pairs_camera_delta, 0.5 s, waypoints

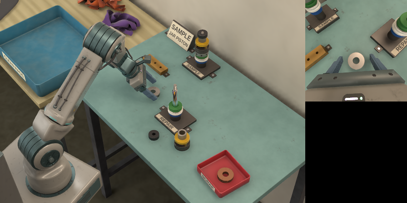R 2 -50 2000, 61 52 60, 4 74 -68, 84. Camera 1455, -4 -68 -73

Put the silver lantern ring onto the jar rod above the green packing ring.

position x=+0 y=+6 z=+7 rotation rx=+0.0 ry=-0.3 rz=-0.4 grip=-40
